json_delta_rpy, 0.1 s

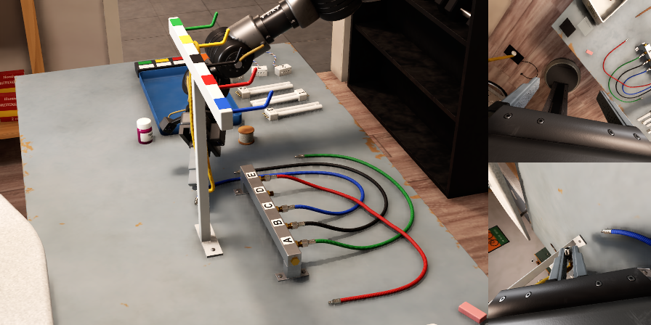R 506 -669 71, 68 45 -58, -60 -13 -79, 12. L 386 -20 408, 0 0 -100, 0 -100 0, 110. Camera 1439 222 892, -66 -55 -52, -63 77 -1

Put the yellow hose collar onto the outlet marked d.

{"right": {"position": {"x": -6.1, "y": 5.0, "z": 10.1}, "rotation": {"roll": -0.3, "pitch": 0.0, "yaw": 0.5}, "grip": 0.00}}
